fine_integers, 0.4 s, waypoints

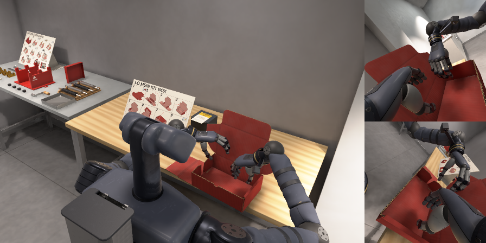R 551 -88 896, 13 0 -99, 7 100 1, 40, tips 15 19 125, 21 74 126, 3 74 125, -12 75 121, -27 77 110. L 589 43 943, 22 -49 -84, -36 76 -54, 66, tips 15 -7 125, 21 -87 125, 4 -87 125, -13 -88 122, -27 -89 109. Base. Camera -378 -363 1696, 74 46 -50, 54 -84 2
55124,-8788,89556,1094,30124,43,3984,1524,1910,12476,2133,7391,12562,349,7397,12508,-1207,7494,12106,-2746,7709,10956,58851,4348,94309,-6333,28396,-8353,6558,1542,-677,12453,2149,-8746,12527,410,-8724,12521,-1252,-8801,12178,-2721,-8852,10941,0,0,0

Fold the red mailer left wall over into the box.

56579,-7334,82762,1305,29660,-154,4019,1535,1852,12409,2205,7446,12514,303,7428,12505,-1205,7504,12104,-2741,7727,10954,59246,11450,94798,-10157,26767,-7490,6583,1543,-668,12452,2146,-8767,12526,415,-8711,12501,-1247,-8829,12113,-2757,-9028,10918,1,0,-5
